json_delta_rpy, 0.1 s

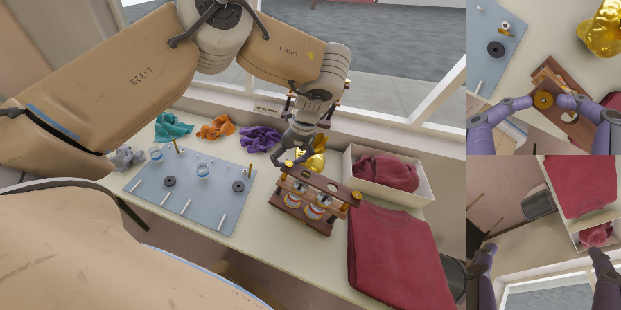R 460 -432 370, 40 -10 -91, 26 97 0, 126, tips 0 -74 146, 0 74 147. L 470 107 197, 0 0 -100, 75 -67 0, 30, tips 0 24 131, 0 -22 131. Base. Head 36 48. Camera 92 44 626, 54 39 -74, 59 -81 0

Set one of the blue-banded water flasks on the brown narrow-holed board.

{"left": {"grip": 0.25, "thumb": {"thumb_x": 0.0, "thumb_y": -1.3, "thumb_z": -0.3}}}
